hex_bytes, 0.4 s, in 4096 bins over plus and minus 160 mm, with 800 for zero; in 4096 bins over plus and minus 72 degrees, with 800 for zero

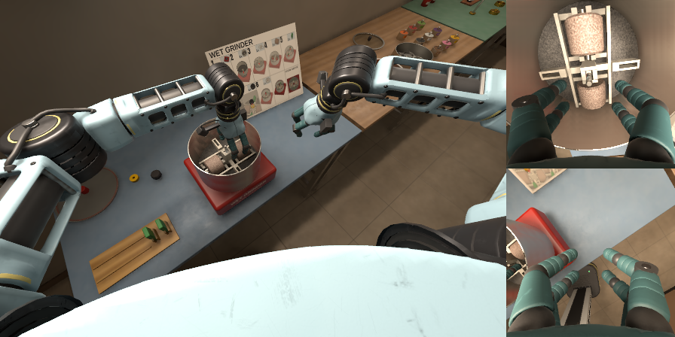R 158 422 366, -6 95 29, 100 5 3, 34, tips 18 -25 131, 19 25 131, -19 25 131, -19 -25 131. L -64 493 361, -1 100 3, -50 -3 87, 66, tips 19 41 131, 19 -41 131, -19 -41 131, -19 41 131. Base. Camera 676, 0 88 48, 100 0 0

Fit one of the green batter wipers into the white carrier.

800800800800800800B0D80080080080080080080080080080080080092F7D75A97E07F788CA4D80078D7FC80088F7F680088F7F68007757F6800800800
